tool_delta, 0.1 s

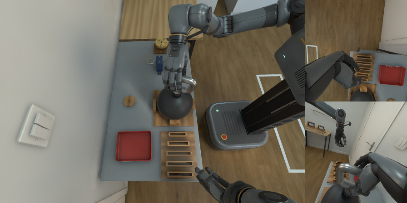R 89 502 315, 18 94 -31, -40 -22 -89, 67, tips 17 5 124, 27 88 125, 6 89 124, -16 89 121. L 133 540 -11, -55 56 62, -39 -83 41, 20, tips 17 -29 124, 25 -65 125, 6 -65 124, -14 -65 121. Camera 774, -3 91 42, 100 4 0

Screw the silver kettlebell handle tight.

R502501497499498500501t500500500i500500500m500500500r500500500 L500500500500500500499i500500500m500500501r500500500
